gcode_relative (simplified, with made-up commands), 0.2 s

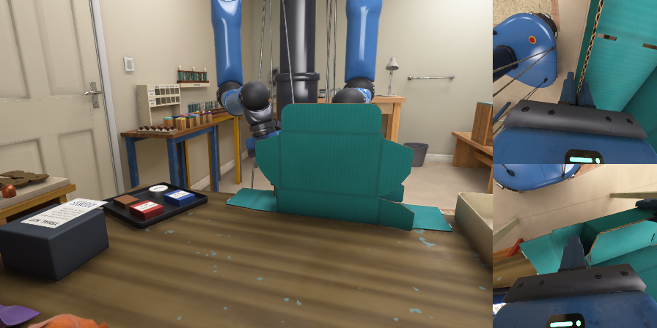R 376 -3 43, 5 25 -97, 7 97 25, 0. L 364 165 15, 1 -2 -100, 100 -7 1, 7. Base. Camera 1119 135 288, -93 -27 -26, -27 96 -2

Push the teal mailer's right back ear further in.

T1 G91 G1 X15.7 Y23.1 Z0.0 A-0.7 B0.8 C0.0 S0.4
T2 G91 G1 X0.0 Y0.0 Z0.0 A0.0 B0.0 C0.0 S0.5
